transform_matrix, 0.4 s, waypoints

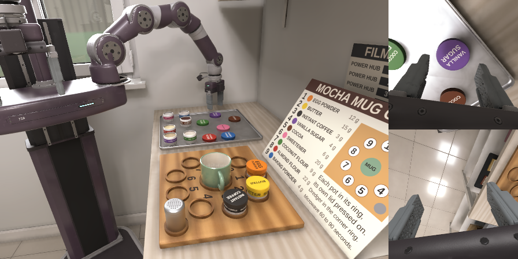R 344 -59 330, 0 0 -100, 0 100 0, 94. L 58 682 64, 1 0 -100, -11 99 0, 68. Base. Camera 893 -67 436, -74 54 -41, 61 79 -5
right matrix: -1.000 0.000 -0.001 0.344 0.000 1.000 -0.001 -0.059 0.001 -0.001 -1.000 0.330; gripper: 0.094
left matrix: -0.994 -0.110 0.008 0.058 -0.110 0.994 0.001 0.682 -0.008 0.000 -1.000 0.064; gripper: 0.068
base: 0.000 0.000 0.000

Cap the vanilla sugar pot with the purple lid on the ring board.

right matrix: -1.000 0.000 -0.002 0.344 0.000 1.000 -0.001 -0.059 0.002 -0.001 -1.000 0.330
left matrix: -0.995 -0.102 -0.001 0.060 -0.102 0.995 0.003 0.681 0.001 0.004 -1.000 0.015
